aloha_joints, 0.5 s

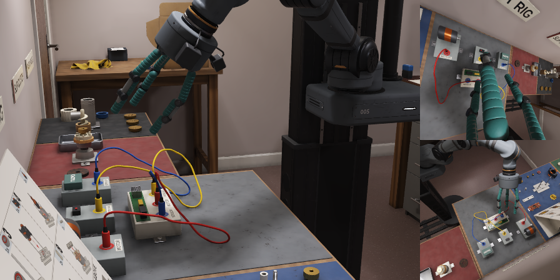R joints 35 20 46 51 -57 79 -38, 378 -635 250, -26 -54 -80, -42 -68 60, 81. Torso joints 780. Base. Camera 1368 -727 487, -93 22 -29, 23 97 -1
[0.615, 0.349, 0.806, 0.885, -0.996, 1.380, -0.662, 0.63, 0.780, 0.000, 0.000, 0.000]

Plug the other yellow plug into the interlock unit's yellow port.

[0.617, 0.347, 0.812, 0.880, -1.001, 1.385, -0.661, 0.63, 0.780, 0.000, 0.000, 0.000]
